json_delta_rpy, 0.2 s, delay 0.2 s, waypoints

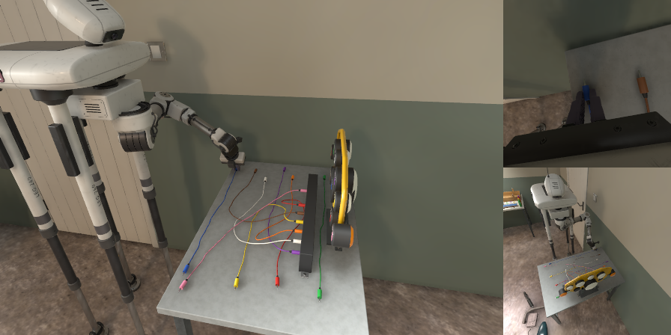R 481 379 765, -1 50 -86, 100 1 0, 11. Base. Camera 859 -855 1517, -20 84 -50, 98 22 -3

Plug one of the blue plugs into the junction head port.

{"arm": {"position": {"x": 28.5, "y": -15.8, "z": 43.4}, "rotation": {"roll": -0.3, "pitch": -0.4, "yaw": -9.1}, "grip": 0.00}, "base": {"forward": -0.5, "left": -0.3, "turn_left": 0.0}}
